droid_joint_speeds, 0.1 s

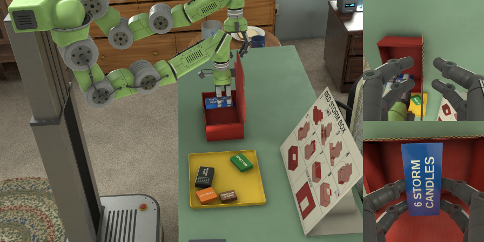R joints -23 12 65 30 48 -133 -19, 557 1 116, 2 0 -100, -2 100 0, 43, tips 18 -30 146, 18 30 146, -18 30 146, -18 -29 147. L joints 0 30 65 20 76 -153 -110, 623 151 238, -1 -19 -98, 100 2 -1, 26, tips 18 21 147, 18 -22 147, -18 -21 146, -18 21 147. Torso joints 740. Base. Camera 453 -1561 1172, -4 81 -59, 100 -1 -8

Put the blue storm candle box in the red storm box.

[-0.24, 0.29, -0.64, 0.00, -0.39, 0.59, -0.13, 0.77, 0.000, 0.000, 0.000, 0.000, 0.000, 0.000, 0.000, 0.000, 0.000, 0.000, 0.000, 0.000, -0.01, -0.04, -0.01, 0.04, -0.02, 0.02, -0.01, 0.79, 0.000, 0.000, 0.000, 0.000, 0.000, 0.000, 0.000, 0.000, 0.000, 0.000, 0.000, 0.000, 0.014, 0.000, 0.000, 0.00]
